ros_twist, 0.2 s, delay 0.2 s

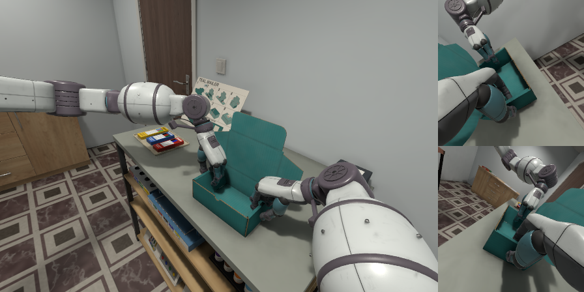R 749 -158 51, 0 23 -97, -6 97 23, 0, tips 21 48 152, 24 73 154, 9 56 79. L 730 66 56, -1 16 -99, -10 98 16, 5, tips 22 -46 152, 22 -88 155, 9 -55 88. Base. Camera 346 -378 509, 61 63 -48, 74 -67 5

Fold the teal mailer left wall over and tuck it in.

right_twist: {linear: {x: 0.000, y: 0.000, z: 0.000}, angular: {x: 0.00, y: 0.00, z: 0.00}}
right_gripper: {position: 0.000}
right_thumb: {thumb_x: 0.000, thumb_y: 0.000, thumb_z: 0.000}
right_index: {index_x: 0.000, index_y: 0.000, index_z: 0.000}
right_middle: {middle_x: 0.000, middle_y: 0.000, middle_z: 0.000}
left_twist: {linear: {x: 0.002, y: 0.011, z: -0.001}, angular: {x: -0.68, y: -0.07, z: 0.00}}
left_gripper: {position: 0.000}
left_thumb: {thumb_x: 0.000, thumb_y: -0.020, thumb_z: -0.007}
left_index: {index_x: 0.001, index_y: 0.012, index_z: -0.006}
left_middle: {middle_x: 0.000, middle_y: 0.000, middle_z: -0.006}
cmd_vel: {linear: {x: 0.000, y: 0.000}, angular: {z: 0.00}}
